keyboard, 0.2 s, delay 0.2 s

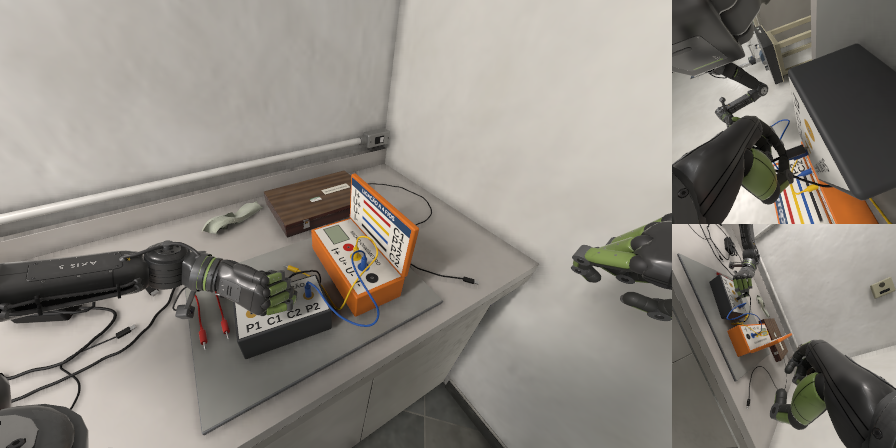R 307 248 193, 4 87 49, -79 -27 55, 14, tips 17 27 106, 17 68 108, 6 44 74, -10 40 66, -21 39 60. L -81 418 328, 76 35 54, -59 3 81, 0, tips 18 -39 105, 19 -52 108, 7 -45 63, -10 -43 56, -22 -42 51. Base. Camera 1439, 0 63 78, 100 0 0

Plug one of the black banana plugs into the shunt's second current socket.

L> f3
